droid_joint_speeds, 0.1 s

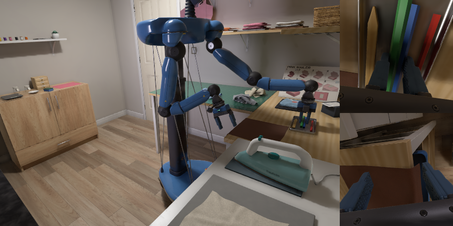R joints -32 -19 138 -13 -97 -62, 358 -102 863, 43 0 -90, -90 0 -43, 85. L joints 6 47 45 0 -92 -90, 688 276 834, 1 0 -100, 100 9 1, 27. Torso joints 636. Base. Camera 831 -1129 1380, -63 69 -36, 76 65 -6

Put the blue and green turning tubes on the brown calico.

[0.00, 0.00, 0.00, 0.00, 0.00, 0.00, 0.10, -0.05, -0.32, 0.78, 0.03, -0.35, 0.01, 0.77, 0.000, 0.000, 0.000, 0.00]
